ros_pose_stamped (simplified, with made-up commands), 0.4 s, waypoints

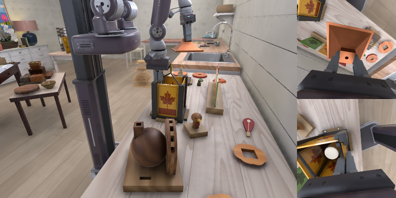R 258 -201 145, 0 0 -100, -97 24 0, 8. L 414 80 314, 13 -3 -99, -12 99 -5, 41. Base. Camera 275 -907 406, -8 90 -43, 100 8 -3
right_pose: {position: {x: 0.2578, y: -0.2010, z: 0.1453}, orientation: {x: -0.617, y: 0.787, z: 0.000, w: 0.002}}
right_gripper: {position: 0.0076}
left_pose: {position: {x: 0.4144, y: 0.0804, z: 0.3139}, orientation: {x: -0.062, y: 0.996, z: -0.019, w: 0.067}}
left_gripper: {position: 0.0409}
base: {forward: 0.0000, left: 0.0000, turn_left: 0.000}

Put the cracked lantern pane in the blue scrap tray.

right_pose: {position: {x: 0.2569, y: -0.2017, z: 0.2035}, orientation: {x: -0.617, y: 0.787, z: -0.001, w: 0.003}}
right_gripper: {position: 0.0000}
left_pose: {position: {x: 0.4143, y: 0.0803, z: 0.3149}, orientation: {x: -0.061, y: 0.996, z: -0.019, w: 0.067}}
left_gripper: {position: 0.0308}
base: {forward: -0.0001, left: -0.0001, turn_left: 0.000}
